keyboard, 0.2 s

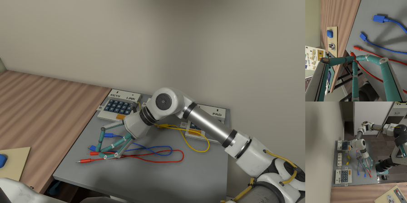R -180 604 427, -75 65 -13, 65 68 -33, 6, tips 0 -13 199, 8 1 197, -7 1 197. Base. Camera 673, -1 67 75, 100 2 0

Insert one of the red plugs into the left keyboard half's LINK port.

> d6 r11 w22 k10 e12 l3 x3
